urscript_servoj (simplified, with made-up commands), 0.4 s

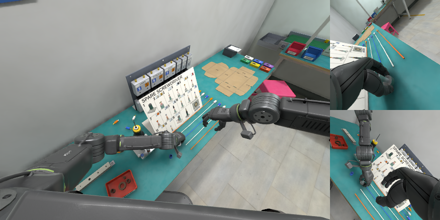R joints 106 69 -122 131 82 -36 2, 402 -168 257, 0 0 -100, 50 87 0, 31, tips 13 18 105, 20 61 105, 5 61 105, -8 34 56, -18 33 50. L joints 41 19 -89 91 14 -50 50, 420 -55 14, 0 0 -100, -77 64 0, 23, tips 13 -20 105, 20 -56 105, 5 -55 106, -8 -34 56, -18 -33 50. Torso joints 789. Base. Head 4 52. Camera 128 4 703, 61 5 -79, 8 -100 0
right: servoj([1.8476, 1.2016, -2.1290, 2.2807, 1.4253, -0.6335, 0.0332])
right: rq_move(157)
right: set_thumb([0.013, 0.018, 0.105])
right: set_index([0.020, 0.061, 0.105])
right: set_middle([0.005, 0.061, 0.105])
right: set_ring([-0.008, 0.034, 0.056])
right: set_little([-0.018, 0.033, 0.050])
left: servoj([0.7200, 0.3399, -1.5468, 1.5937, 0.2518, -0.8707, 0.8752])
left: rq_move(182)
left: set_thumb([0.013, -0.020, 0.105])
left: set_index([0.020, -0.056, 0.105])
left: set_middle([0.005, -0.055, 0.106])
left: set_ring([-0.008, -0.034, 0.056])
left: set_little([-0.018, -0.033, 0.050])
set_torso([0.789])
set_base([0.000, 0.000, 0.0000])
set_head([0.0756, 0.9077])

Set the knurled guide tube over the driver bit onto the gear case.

right: rq_move(158)
left: servoj([0.7434, 0.3623, -1.5354, 1.6655, 0.2788, -0.9239, 0.8698])
left: rq_move(233)
left: set_thumb([0.014, -0.032, 0.102])
left: set_index([0.019, -0.051, 0.104])
left: set_middle([0.005, -0.051, 0.104])
left: set_ring([-0.008, -0.034, 0.053])
left: set_little([-0.017, -0.033, 0.047])
set_base([0.000, 0.000, -0.0001])
